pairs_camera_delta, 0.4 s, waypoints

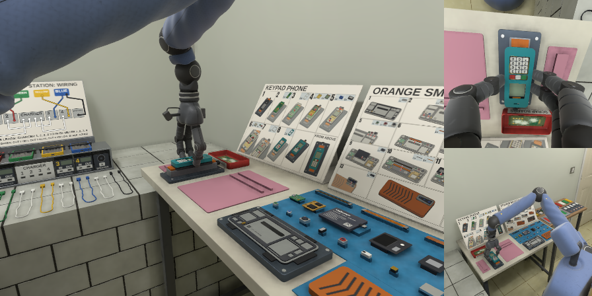R -96 30 898, 1 96 27, -51 -23 83, 45, tips 0 -35 176, 15 34 178, -15 33 178. Base. Camera 303, -3 -97 -25

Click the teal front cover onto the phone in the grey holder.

position x=+0 y=+7 z=+2 grip=-15 thumb thumb_x=+0 thumb_y=+29 thumb_z=-9 index index_x=+0 index_y=-23 index_z=-7 middle middle_x=+0 middle_y=-24 middle_z=-7 | base forward=+0 left=+0 turn_left=+0.0
